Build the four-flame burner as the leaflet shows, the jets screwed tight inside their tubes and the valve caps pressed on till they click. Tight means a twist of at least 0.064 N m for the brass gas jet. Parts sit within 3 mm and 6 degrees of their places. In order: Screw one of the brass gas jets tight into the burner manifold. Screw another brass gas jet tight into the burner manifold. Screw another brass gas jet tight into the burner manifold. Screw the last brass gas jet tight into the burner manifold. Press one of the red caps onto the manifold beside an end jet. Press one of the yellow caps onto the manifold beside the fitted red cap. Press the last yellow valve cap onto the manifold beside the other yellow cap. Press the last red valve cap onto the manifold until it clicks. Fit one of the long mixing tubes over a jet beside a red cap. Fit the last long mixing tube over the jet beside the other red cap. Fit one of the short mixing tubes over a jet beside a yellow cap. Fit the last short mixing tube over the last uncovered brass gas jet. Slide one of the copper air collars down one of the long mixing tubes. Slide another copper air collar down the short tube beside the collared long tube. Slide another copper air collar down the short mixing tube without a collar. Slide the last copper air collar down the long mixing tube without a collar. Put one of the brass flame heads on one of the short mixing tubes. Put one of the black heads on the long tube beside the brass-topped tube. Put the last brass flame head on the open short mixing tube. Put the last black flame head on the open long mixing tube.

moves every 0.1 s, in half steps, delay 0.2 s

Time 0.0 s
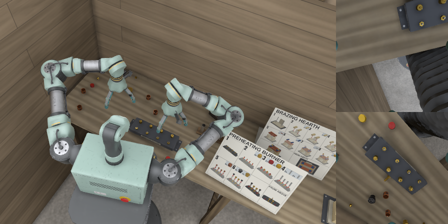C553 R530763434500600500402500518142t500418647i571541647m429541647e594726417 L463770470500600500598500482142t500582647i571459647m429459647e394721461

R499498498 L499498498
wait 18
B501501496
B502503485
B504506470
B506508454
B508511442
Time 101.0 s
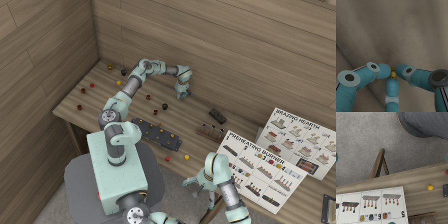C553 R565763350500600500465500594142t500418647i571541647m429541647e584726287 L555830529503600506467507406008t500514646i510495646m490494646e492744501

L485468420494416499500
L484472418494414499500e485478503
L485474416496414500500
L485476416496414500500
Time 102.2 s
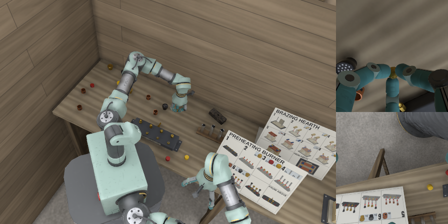C553 R565763350500600500465500594142t500418647i571541647m429541647e584726287 L548818492499600500587501450008t500514646i510495646m489495646e482737503

L483488415498416503500
L483488415498414503500
L485490416497414505500e530504492
L483492415497414505500
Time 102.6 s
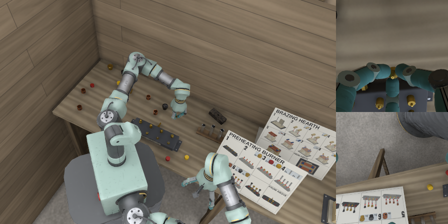C553 R565763350500600500465500594142t500418647i571541647m429541647e584726287 L545816476498600498600502503008t500514646i510495646m489495646e483738503

L485494416499414506500
L484498418499418506500
L486504423499422506500
L488510440499438506500
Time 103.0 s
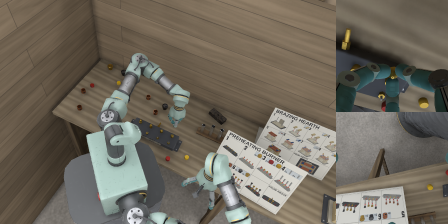C553 R565762350500600500465500594142t500418647i571541647m429541647e584726287 L543815464497600496589504545008t500514646i510495646m489495646e487738502

L490514460500452504500
L495510481
hold
L497500496498496499500
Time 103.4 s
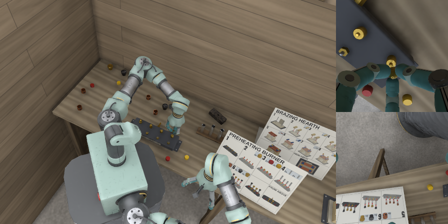C553 R565763350500600500465500594142t500418647i571541647m429541647e584726287 L541816452496600494561507579008t500514646i510495646m489495646e492742500

hold
hold
hold
hold
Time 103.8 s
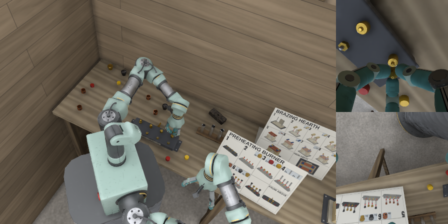C553 R565763350500600500465500594142t500418647i571541647m429541647e584726287 L541817451496600494556508582008t500514646i510495646m489495646e492743500

hold
L500498500
hold
hold
L498498499
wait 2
L497500498
L495504497
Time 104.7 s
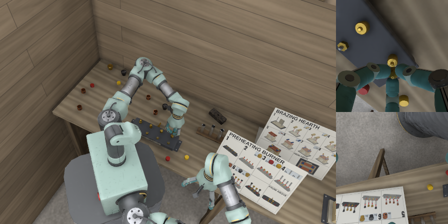C553 R565763350500600500465500594142t500418647i571541647m429541647e584726287 L541817451496600493556508583008t500514646i510495646m489495646e492743500

L495508497499500502500t500492496i492504495m507506495
L495510497
L495510497
L497510496
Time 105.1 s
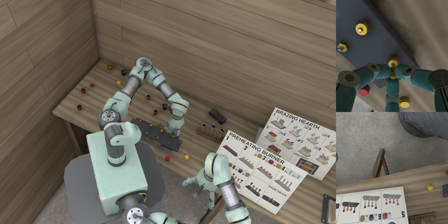C553 R565763350500600500465500594142t500418647i571541647m429541647e584726287 L541818451496600493556508582008t500514646i510495646m489495646e492744501

L497510496
L499510497
L498510499
L498508499
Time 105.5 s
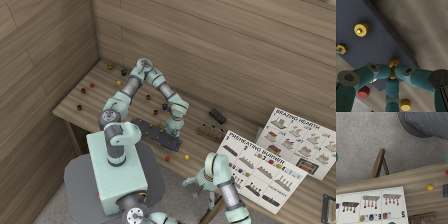C553 R565763350500600500465500594142t500418647i571541647m429541647e584726287 L540820451495600493556509582008t500513645i510495645m489495646e492745500

hold
L498502499
hold
hold
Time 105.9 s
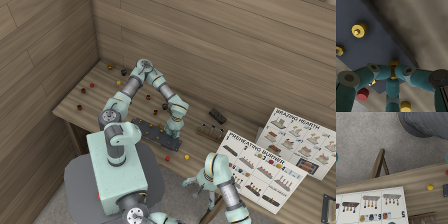C553 R565763350500600500465500594142t500418647i571541647m429541647e584726287 L540822451495600493556509582008t500513645i509495645m489495646e492746500

L498500499500514500500
L499500497500534500500
L501500498500566500500
L501500498500592500500i494505497m509505496
L500500496500610500500e534472485
L500500496500618500500
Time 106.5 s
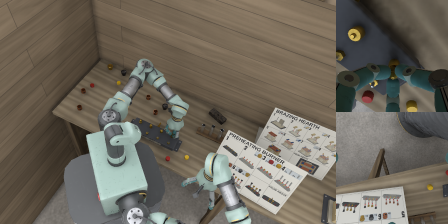C553 R565763350500600500465500594142t500418647i571541647m429541647e584726287 L540822451495600493564509576008t500513645i509495645m489495645e493745500

L500500496500620500500
L497500496500620500500
L497500496500620500500
L497500496500620500500i492505496m507506496
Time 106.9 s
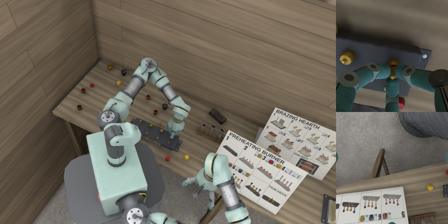C553 R565763350500600500465500594142t500418647i571541647m429541647e584726287 L541822451491600498598509517008t500513645i510495646m490494646e498740498

L497500496500620500500e525468484
L497500496500620500500
L496500495500622500500
L496500495500622500500
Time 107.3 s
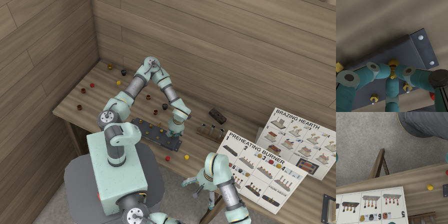C553 R565763350500600500465500594142t500418647i571541647m429541647e584726287 L541822451492600503591509459008t500513645i510495646m490494646e501736496

L496500495500620500500
L496500495500620500500e502494497
L495500497500620500500e495502502
L495502497500620500500e485512510
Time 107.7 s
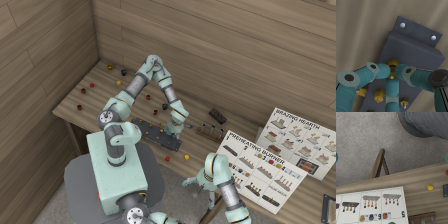C553 R565763350500600500465500594142t500418647i571541647m429541647e584726287 L541822451497600508536509407008t500513645i510494646m490494646e503731494

L495500497499620502500e481510513
L495500497497620501500e480512512
L495500497496620503500e480510512
L496502500495620504500e480510512
